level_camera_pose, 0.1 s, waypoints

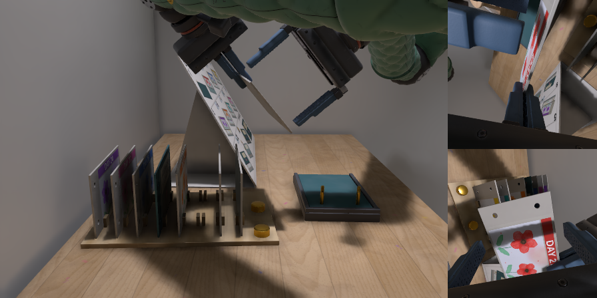R 85 77 631, -77 64 -6, -64 -77 -6, 110. L 32 65 705, 57 72 39, -77 64 -6, 2. Base. Camera 1092, 0 26 96, 100 1 0
R521519408423564494436423494110 L508516426557572539423564494002 B500500500

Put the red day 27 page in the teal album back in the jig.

R518523407 L508517426557573538423563494000
